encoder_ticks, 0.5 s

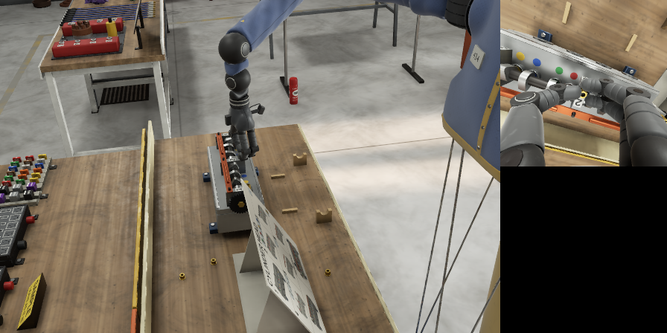R joints 94 61 -111 107 -73 -4 30, 682 -444 174, 0 -1 -100, -27 96 -1, 1, tips 0 -15 159, 15 5 158, -15 13 161. Torso joints 878. Base. Camera 873 1090 1081, -12 -84 -52, -98 17 -5
3112,2737,783,3263,1222,1999,2385,1,0,-15,159,15,5,158,-15,13,161,878,0,0,2048

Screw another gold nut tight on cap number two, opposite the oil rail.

3091,2734,817,3264,1206,1995,2997,0,0,-8,155,15,5,157,-15,4,157,874,0,0,2048
